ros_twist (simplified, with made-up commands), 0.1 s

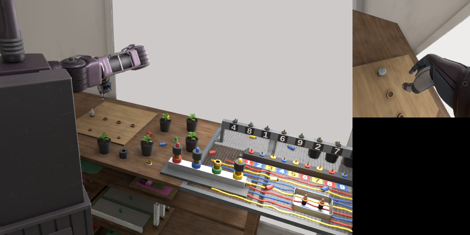R 524 -381 124, 0 0 -100, 93 -38 0, 16, tips 13 19 105, 13 59 105, 5 37 62, -8 34 55, -18 33 50. Base. Camera -936 25 773, 77 -45 -45, -48 -88 5

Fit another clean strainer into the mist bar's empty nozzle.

twist: {linear: {x: 0.000, y: 0.000, z: 0.000}, angular: {x: 0.00, y: 0.00, z: 0.00}}
gripper: {position: 0.016}
thumb: {thumb_x: 0.000, thumb_y: 0.000, thumb_z: 0.000}
index: {index_x: 0.000, index_y: 0.000, index_z: 0.000}
middle: {middle_x: 0.000, middle_y: 0.000, middle_z: 0.000}
ring: {ring_x: 0.000, ring_y: 0.000, ring_z: 0.000}
little: {little_x: 0.000, little_y: 0.000, little_z: 0.000}
cmd_vel: {linear: {x: 0.026, y: 0.040}, angular: {z: 0.15}}
